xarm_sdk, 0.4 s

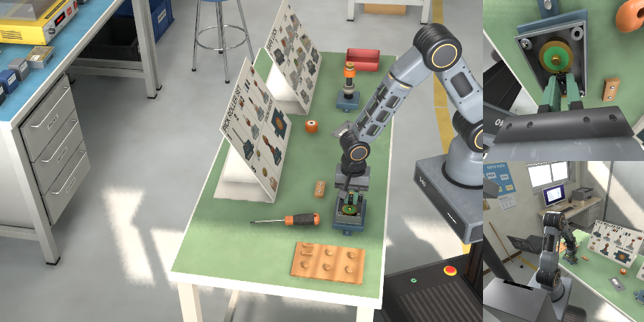R 418 -40 874, 0 0 -100, 88 -48 1, 14. Base. Camera 1055 1266 2142, -19 -77 -61, -96 28 -5
arm.set_servo_cartesian([417.8, -39.9, 874.3, 179.7, 0.1, 61.3])
arm.set_gripper_position(124)
base.move(0.0, 0.0, 0.0)

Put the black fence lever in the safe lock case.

arm.set_servo_cartesian([417.9, -39.7, 869.4, 179.7, 0.1, 61.2])
arm.set_gripper_position(260)
base.move(0.2, 0.0, 0.0)
